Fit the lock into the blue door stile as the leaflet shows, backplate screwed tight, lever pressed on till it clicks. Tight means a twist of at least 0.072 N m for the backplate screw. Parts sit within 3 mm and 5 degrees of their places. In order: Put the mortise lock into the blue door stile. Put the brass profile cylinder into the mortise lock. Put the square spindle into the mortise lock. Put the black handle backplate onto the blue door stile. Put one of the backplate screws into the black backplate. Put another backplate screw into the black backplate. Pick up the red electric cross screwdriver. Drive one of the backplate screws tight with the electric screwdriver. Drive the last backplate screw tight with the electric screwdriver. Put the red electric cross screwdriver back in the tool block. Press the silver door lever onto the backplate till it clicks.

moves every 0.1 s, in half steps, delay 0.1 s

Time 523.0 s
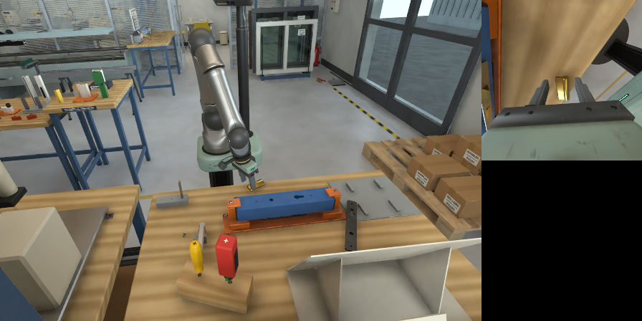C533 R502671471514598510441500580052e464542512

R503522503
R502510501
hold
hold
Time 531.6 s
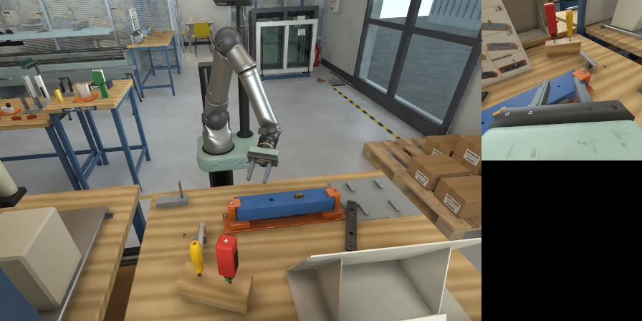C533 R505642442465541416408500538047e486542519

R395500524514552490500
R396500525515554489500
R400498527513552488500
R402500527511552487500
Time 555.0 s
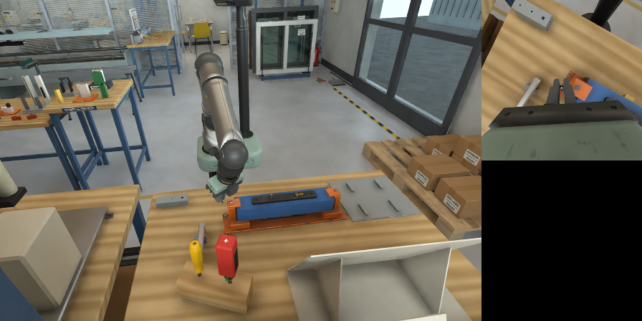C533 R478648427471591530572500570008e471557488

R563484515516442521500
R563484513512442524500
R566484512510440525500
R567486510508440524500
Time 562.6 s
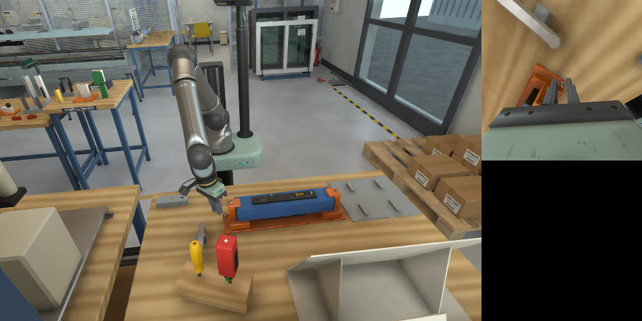C533 R473666429516599498430512570016e447551498

R511536504501492503500
R510528508502494501500
R508520507
R508512507
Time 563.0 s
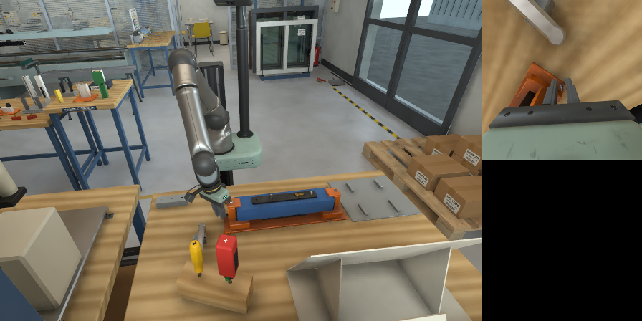C533 R476673430515599501426510567016e448554494

R507508505
R503506503
hold
hold
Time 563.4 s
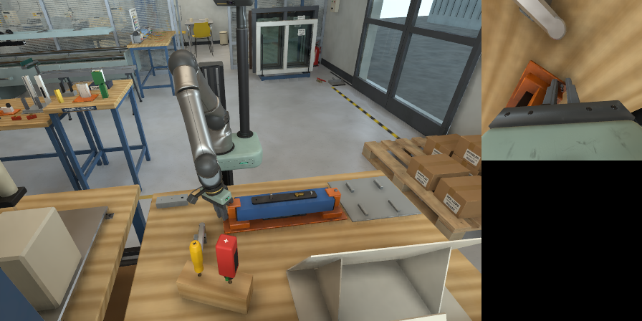C533 R477675431515599501426510566016e448555493

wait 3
R500502500500500500497
hold
R502500501500500500497
hold
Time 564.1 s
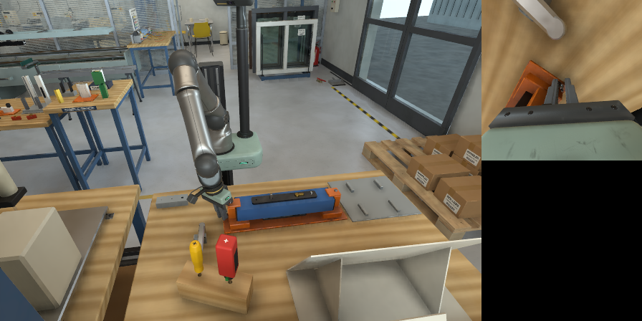C533 R477675431515599501426510566013e448555493

R500500500500500500497
hold
hold
hold
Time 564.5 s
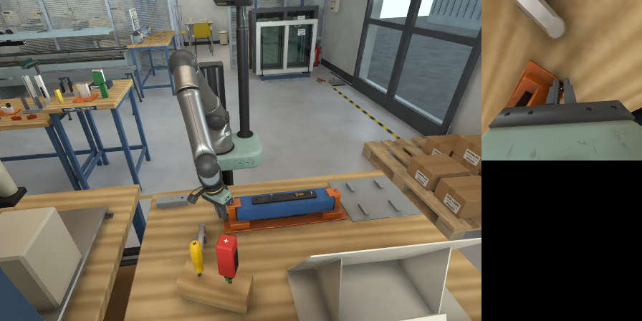C533 R477675431515599501426510566008e448555493

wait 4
R494492500
R487480500
R485462501
R485446501
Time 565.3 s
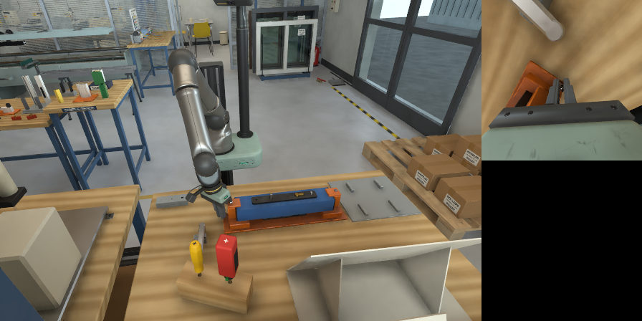C533 R475673431515599501426510566008e448554495

R489424502
R497410501497500503500
R515422499485496516500
R533444497472494530500
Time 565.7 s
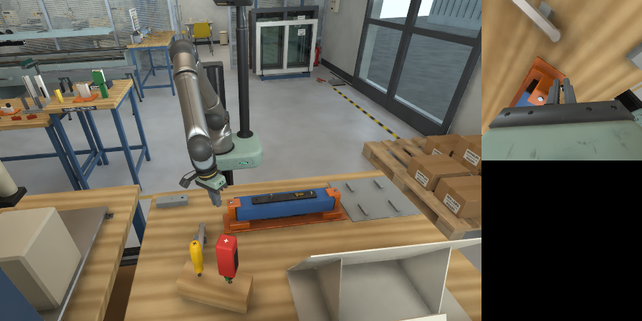C533 R473657432514599499426511566008e449547504

R544460497462492537500
R548466499457492541500
R551472496452490542500
R553474496451488539500
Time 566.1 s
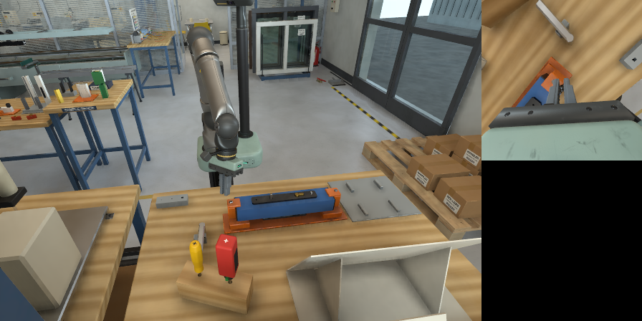C533 R482647431488595473420507560008e464540517

R550478498452488537500
R553482496451490535500
R555488495449488534500
R557492496447486533500
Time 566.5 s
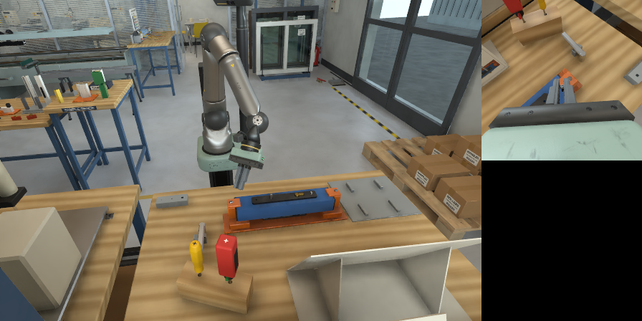C533 R493642431467572439414503550008e475539522

R555508497448488530500
R550526498455488524500
R532538499471492515500
R511538500487498506500
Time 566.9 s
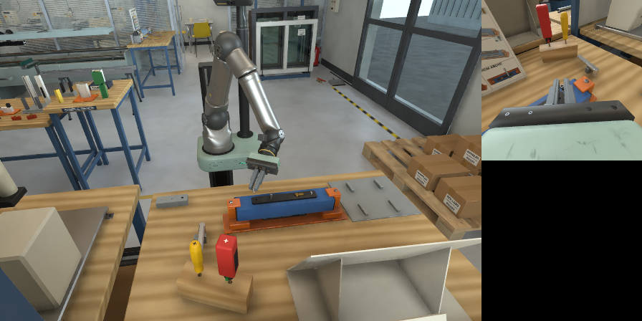C533 R506644430462536415409500541008e489546509

R500526500495500502500
hold
hold
hold
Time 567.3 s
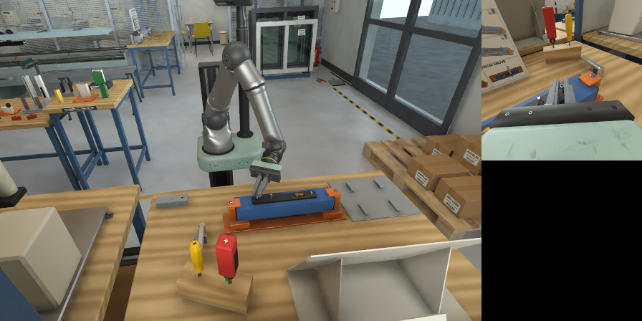C533 R507649430462529412408500540008e494551503

hold
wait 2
R498500499503500499500
R499502497504500500500
R499504497
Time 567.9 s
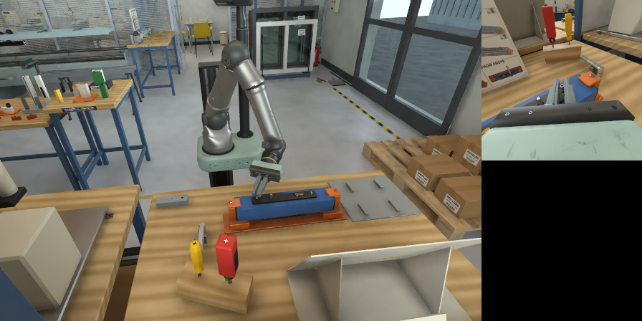C533 R507649430462531413408500540008e493551503

R500506500
R500508500
R500510500
R500510500
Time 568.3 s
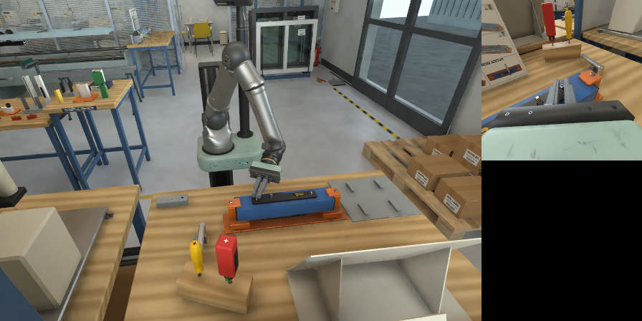C533 R507651430462531413408500540008e494551503

R500510500
hold
R500502500
hold
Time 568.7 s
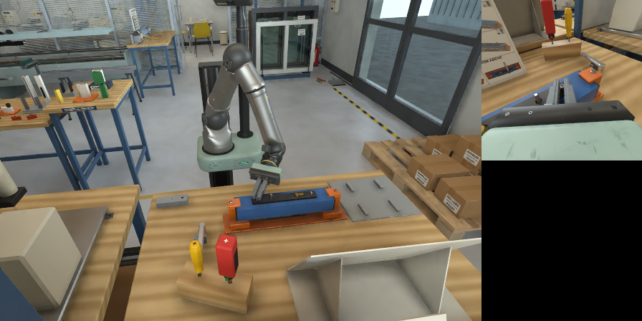C533 R507652430462531413408500540008e495553501

hold
hold
R500500500500500500508
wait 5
R500492500
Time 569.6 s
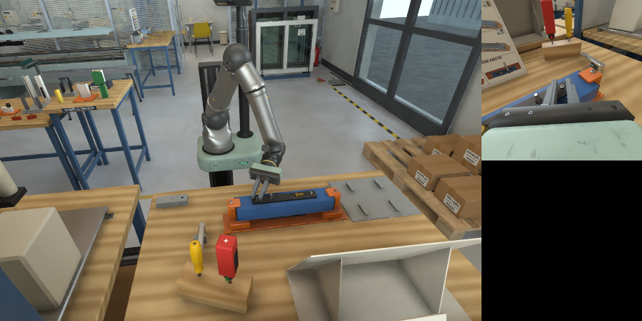C533 R507652430462531413408500540016e495553501

R500480500
R500472500
R500472500
R500478500
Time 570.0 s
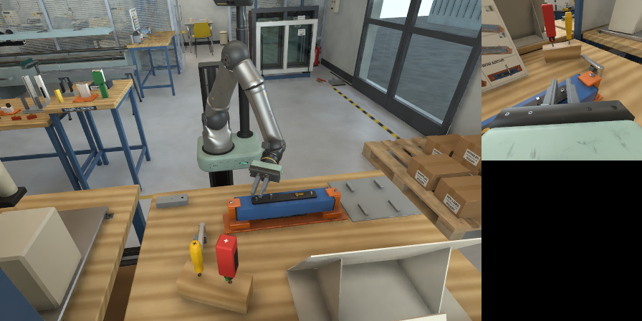C533 R507649430462531413408500540016e493550504

hold
hold
hold
R497482490503500499540
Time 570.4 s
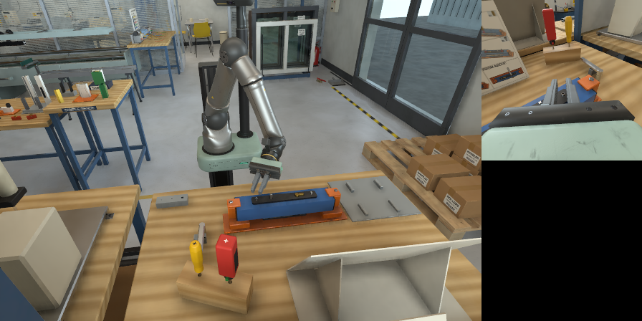C533 R507646430462531413408500540016e492549506

R494464476503498499540
R484456451505496498537
R478458423510496495500
R474460405513496494500
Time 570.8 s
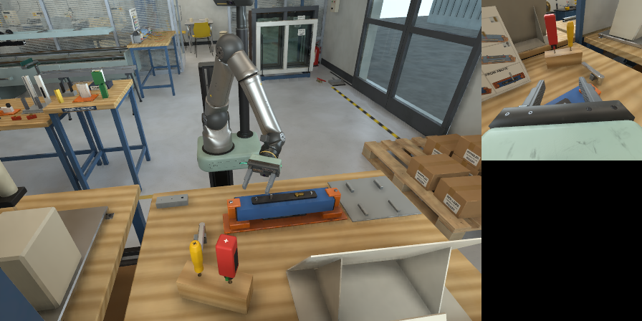C533 R505640424464534413408499538068e487546509

R472462398513494494500
R469464394513494494500e467504479
R467466394513494494500
R470470393513494494500
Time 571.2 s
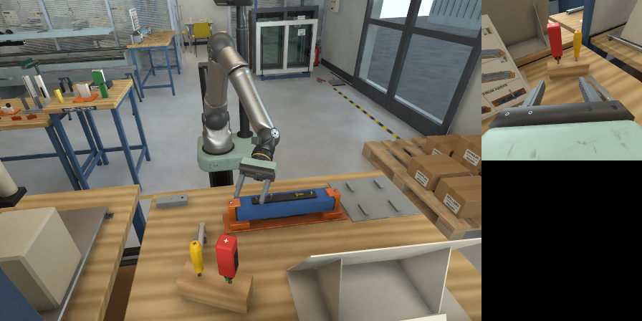C533 R499631402468544416406500535068e480545508

R471472395513492494500
R471474401512494496500
R474478411510494495500
R482484433508496497500
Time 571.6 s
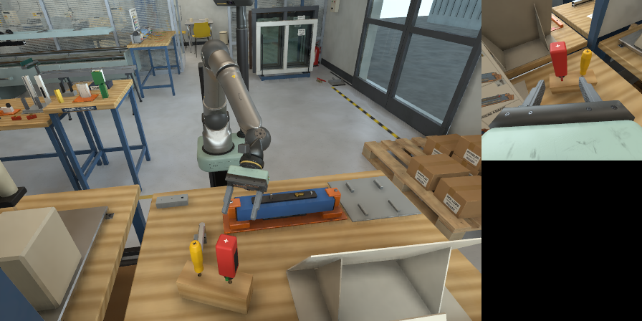C533 R492624379474553420405500531068e476549499

R486490456505498498500
R495496479
R498500493
hold
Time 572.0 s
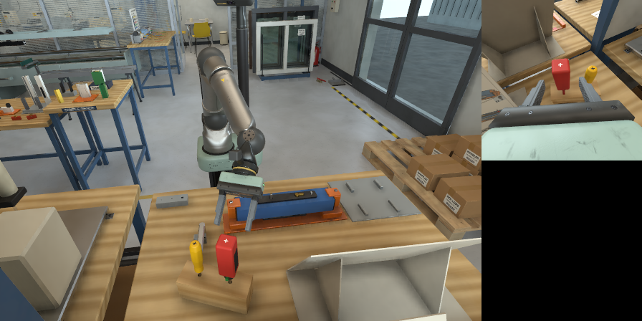C533 R489622368476557422404500529068e473554492

hold
hold
R497510486500498500500
R492520471498496499500
R490530460
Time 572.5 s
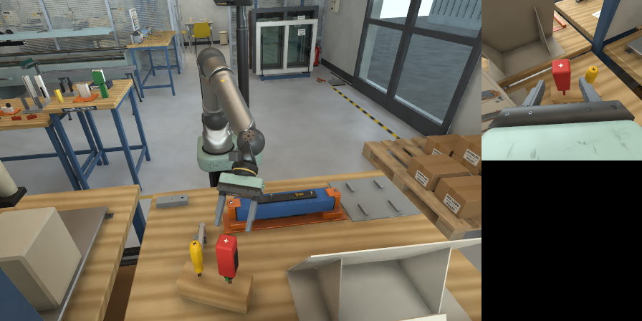C533 R489622367477557421404501529068e473554491

R489532455499498502500
R490534453
R488530457
R489524466
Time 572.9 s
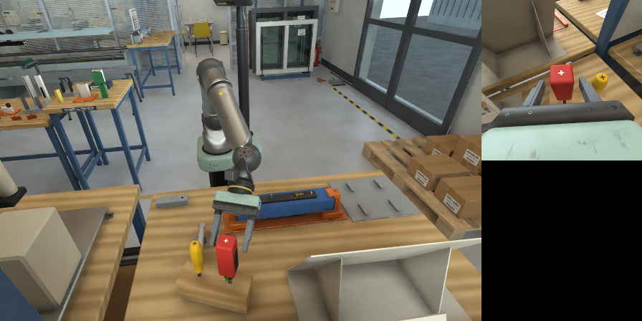C533 R486629357478557421404500527068e472562483

R492518476
R496508488
hold
R498500499
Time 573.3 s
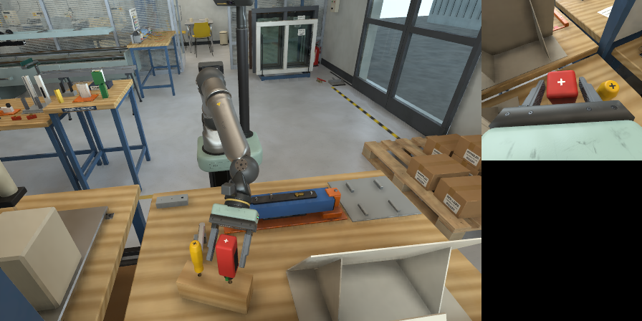C533 R485633351478557421404500527068e472567478

hold
R500500500
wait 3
R500500500500500500460
R500500500500500500460
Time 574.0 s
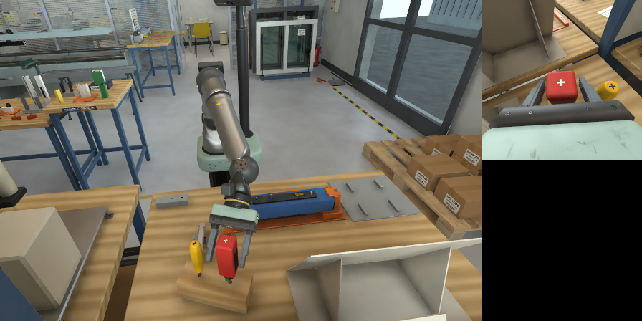C533 R485633351478556420404500527068e472567478

R500500500500500500460
R500500500500500500460
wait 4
R500476500
R500450500
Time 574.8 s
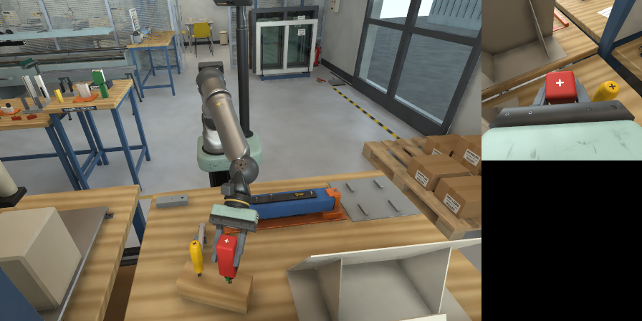C533 R485633351478556420404500527042e472567478

R499418502
R504404506e478478519
R521416523501492498500e480468531
R541440543500484500500
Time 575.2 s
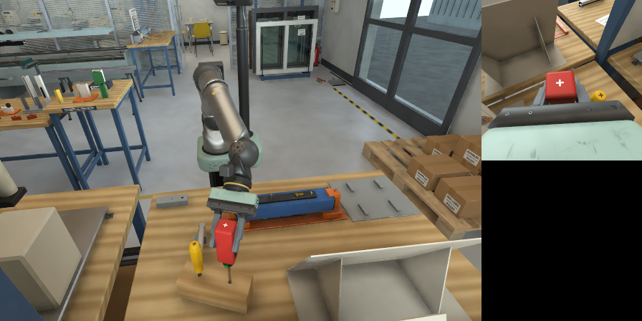C533 R485618352478557421404500527042e469563482

R565460565500474500500
R582474582500468500500
R585480592500466500500
R588486595500466500500
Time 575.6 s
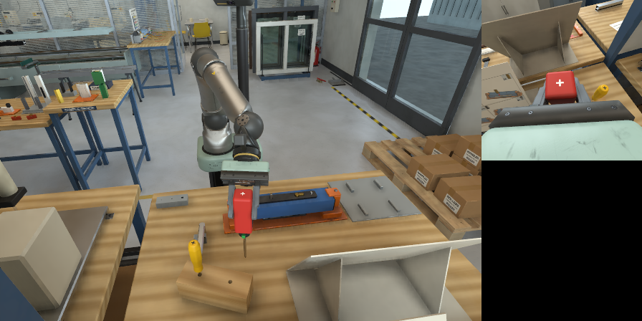C533 R498608365493556418400500509042e468552494

R588488595500466500500
R590490596502466501500
R590494596502464501500
R590496596502464501500
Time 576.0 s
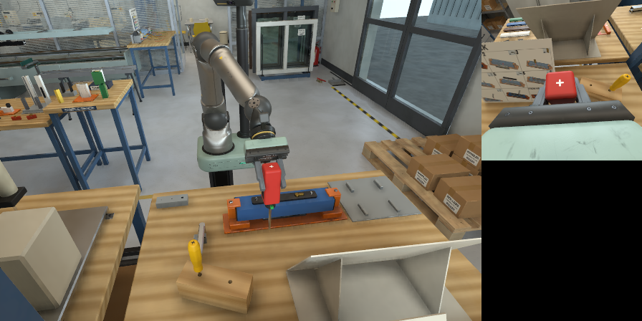C533 R518605387514556419401500483042e468543510

R590496596502466501500
R591496598500464500500
R589500598501464498500
R587504597502466501500
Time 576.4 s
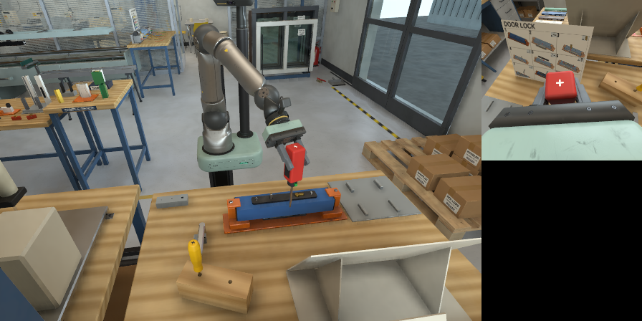C533 R538604408535557426410499457042e468539521

R583508591502468501500
R574514581500470500500
R551522558501478498500
R529526532501488498500
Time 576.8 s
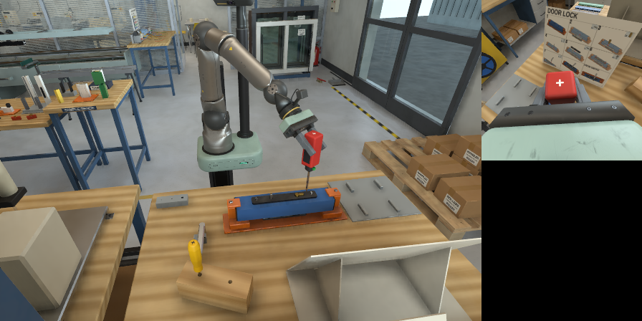C533 R556606428552557437423499436042e467537525

R514518514500494500500
hold
hold
hold
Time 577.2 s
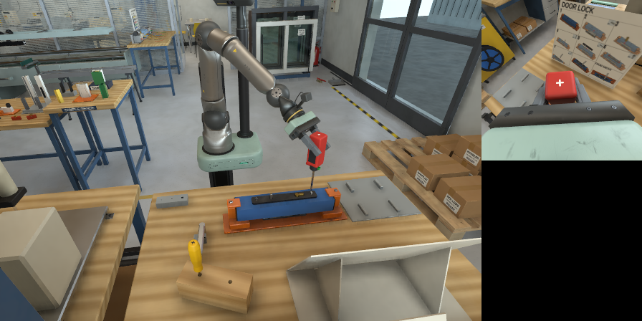C533 R560610433556557440427500432042e469537526

hold
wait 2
R501504498
R503512497
R505516498
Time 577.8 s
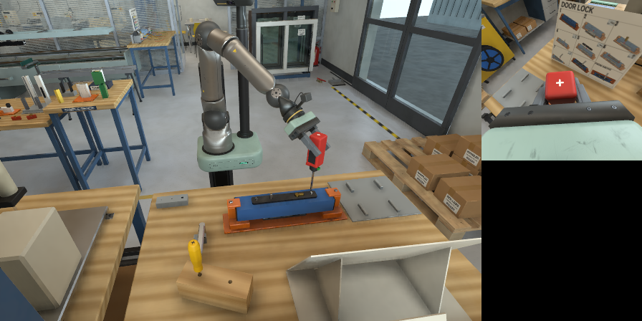C533 R560610432556557440427499432042e469537525

R502514501
R501518498
R500516496
R497514492
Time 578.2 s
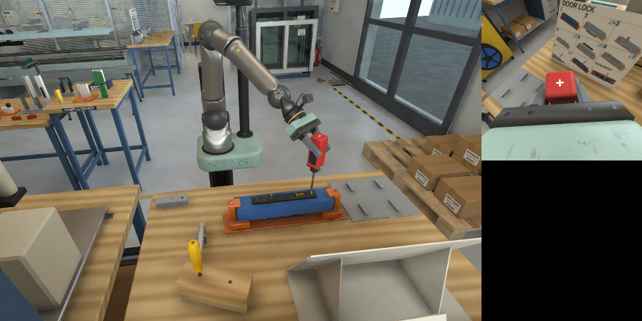C533 R561611433555557439427498432042e472537526

R495510492
R495508492
R497506497
R500508500
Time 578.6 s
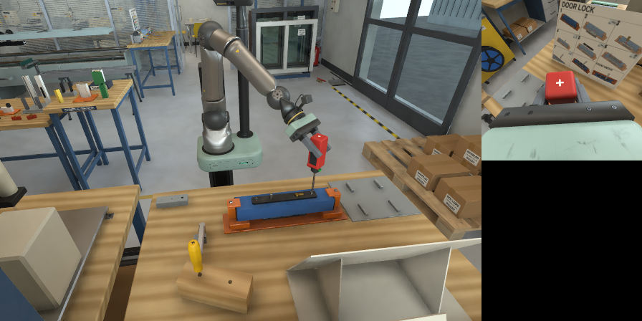C533 R561611432556556439427500432042e471537526

R500510500503500499500
R499512497
hold
hold
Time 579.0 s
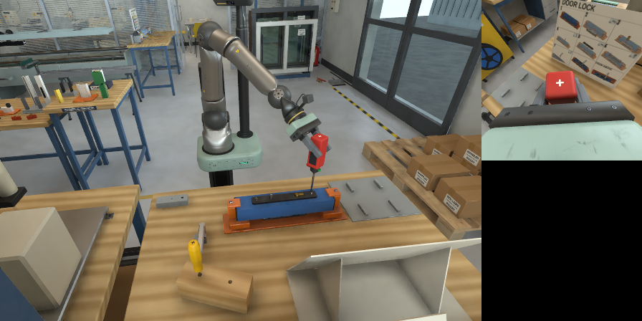C533 R561611433555558440427499432042e471537525

R498510495
hold
R500510500
hold
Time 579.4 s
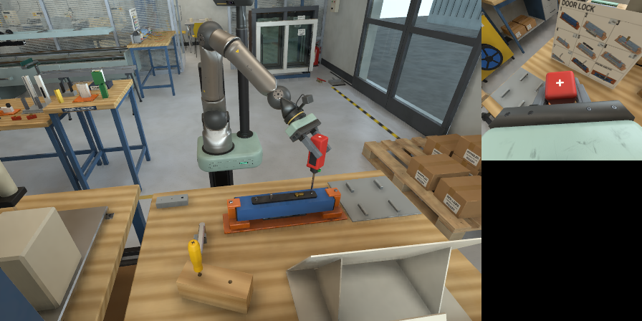C533 R561611433555558440427498432042e471537525

hold
hold
R500512500
hold
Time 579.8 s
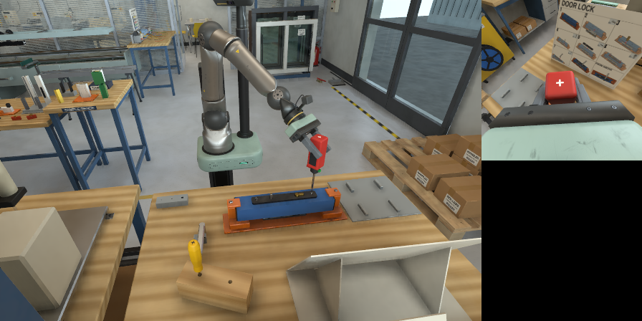C533 R561611432555557440427499432042e471537525

hold
hold
hold
hold
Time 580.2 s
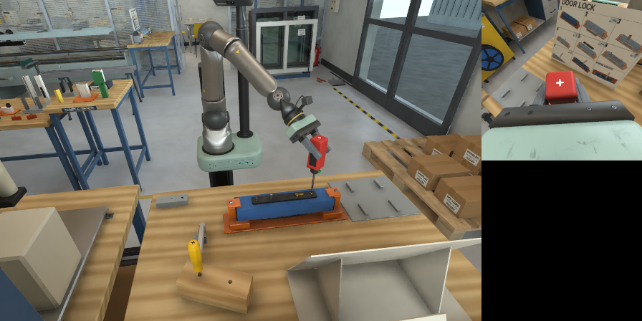C533 R561612432556557440427500432042e472537525

R498508499
R498510499
hold
R499512497
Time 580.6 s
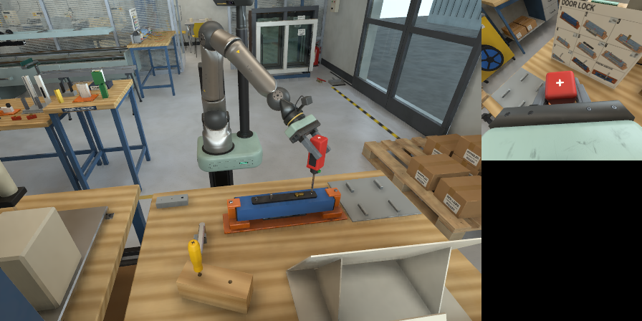C533 R561612433556557440427499432042e472537526

hold
R499512497
hold
R499512497
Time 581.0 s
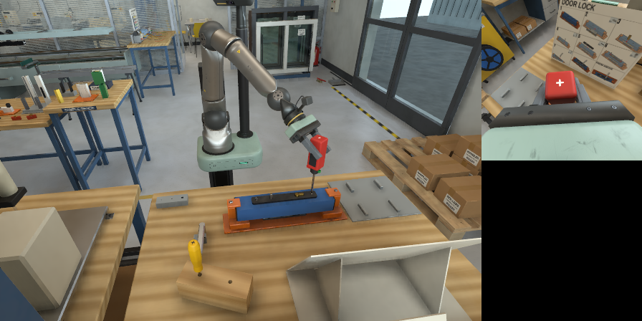C533 R561612433556557440427499432042e473537526

hold
hold
hold
hold
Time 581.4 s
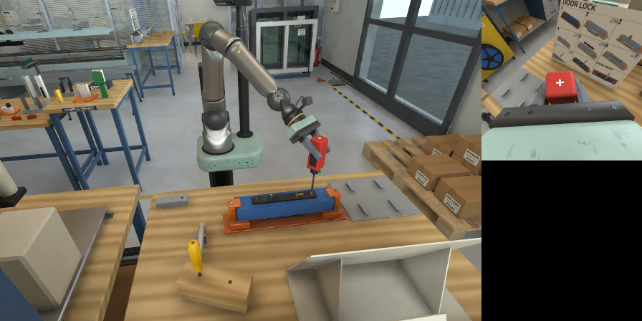C533 R561613433556557440428499431042e473537526

hold
hold
R495508496
R495506496
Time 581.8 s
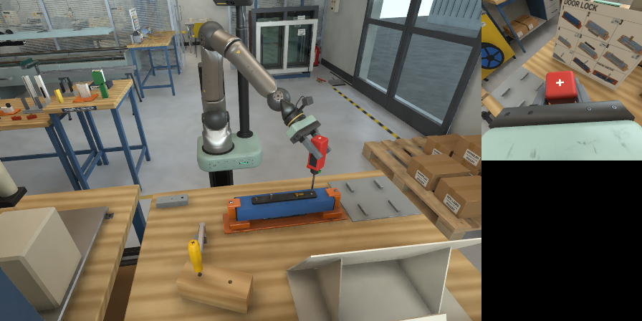C533 R561613433557557440428498430042e472537525

hold
hold
hold
R497508497
